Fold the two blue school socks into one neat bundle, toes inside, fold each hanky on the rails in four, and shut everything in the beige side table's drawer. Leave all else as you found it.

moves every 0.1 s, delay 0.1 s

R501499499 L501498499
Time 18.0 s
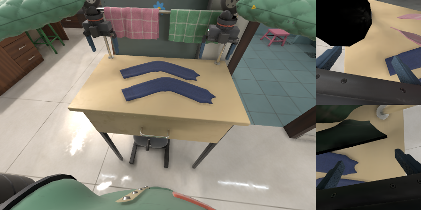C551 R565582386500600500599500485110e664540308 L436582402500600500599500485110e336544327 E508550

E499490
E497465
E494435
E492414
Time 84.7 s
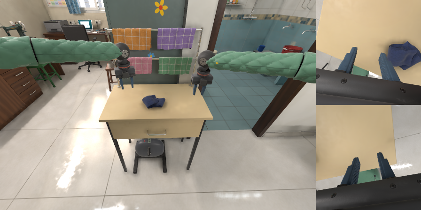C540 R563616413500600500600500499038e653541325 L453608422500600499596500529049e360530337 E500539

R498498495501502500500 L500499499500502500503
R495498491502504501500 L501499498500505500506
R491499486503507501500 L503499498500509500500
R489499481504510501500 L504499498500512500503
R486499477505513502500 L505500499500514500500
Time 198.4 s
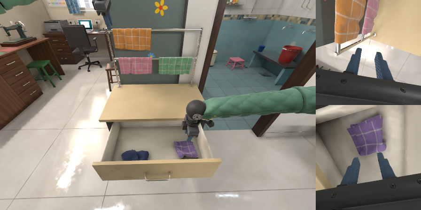C540 R541648357499600510502510400039e658556321 L436530452499593536502536407030e363506331 E500539

R496477503502500500500 L500499499
R494470505503500500500e494486505 L500499500
R492463508504500500496e493482506
R491459510504500500494e493481506 L500499500
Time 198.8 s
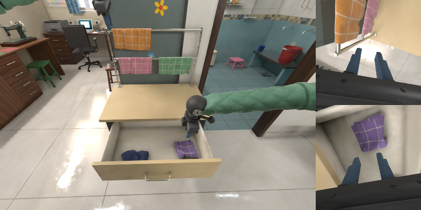C540 R539638359499599514502514401033e658550321 L436530453499593536502536407030e363506331 E500539

R491457511504500500500e492481506 L500499500
R490458513504500500500e491482507 L500499500
R489458515504500500500e490483508 L500498501
R488461515503500500500e489484509
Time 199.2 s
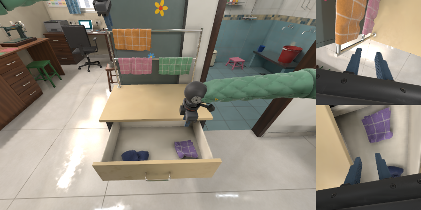C540 R535621364499598519502519402030e655542323 L436531453499593536502536407030e364507332 E500539

R487461517502500500500e485484511 L500498501
R486462520502500500500e483483512 L500497501
R486463523503500500500e483483512
R485463524503500500500 L500497500
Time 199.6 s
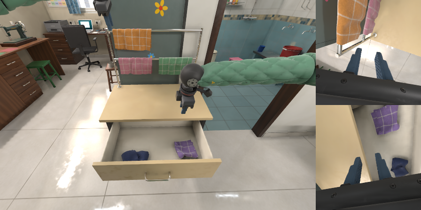C540 R530606373499597522502522403030e650534327 L436531454499593536502536407030e365506332 E500539

R485464525502500500500 L499496500
R484464526502500500500 L500496501
R484465527503500500500 L500497501
R484465529503500500500 L500497501
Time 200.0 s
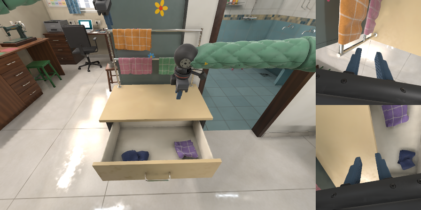C540 R524591384499597525502525403030e643527331 L436530455499593536502536407030e366506333 E500539

R484466530503500500500e476486514 L500496501
R484467530e475487514 L500496501
R483467530503500500500e475489514 L500496501
R484468530e475492514 L500497501
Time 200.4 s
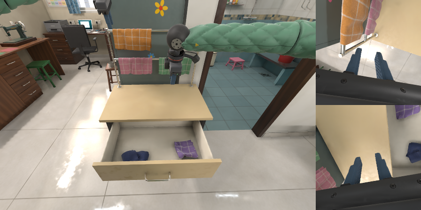C540 R517577397500596528502528404030e634521336 L436529456499593536502536407030e366506333 E500539

R485468530503500501500e475491513 L501497501
R485468531503500501500 L501497502
R485469529 L501497502
R484468530502500500500 L502497502
